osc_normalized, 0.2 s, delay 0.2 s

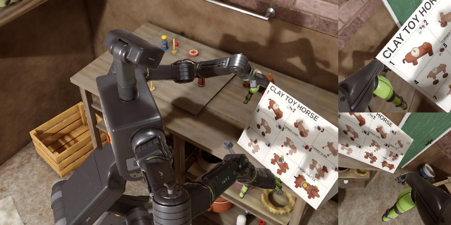R 355 -349 196, 0 0 -100, 100 0 0, 96, tips 15 -12 123, 21 106 124, 4 106 125, -13 107 122, -28 104 102. L 576 84 170, 0 0 -100, -100 0 0, 96, tips 15 12 123, 21 -106 124, 4 -106 125, -13 -107 122, -28 -104 102. Base. Camera -140 -1045 1359, 20 69 -70, 95 -30 -3

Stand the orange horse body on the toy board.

[-0.005, 0.004, 0.003, 0.000, 0.000, 0.000, -1.00, 0.000, 0.000, 0.000, 0.000, 0.000, 0.000, 0.000, 0.000, 0.000, 0.000, 0.000, 0.000, 0.000, 0.000, 0.000, -0.005, 0.004, 0.003, 0.000, 0.000, 0.000, -1.00, 0.000, 0.000, 0.000, 0.000, 0.000, 0.000, 0.000, 0.000, 0.000, 0.000, 0.000, 0.000, 0.000, 0.000, 0.000, 0.000, 0.000, 0.000]
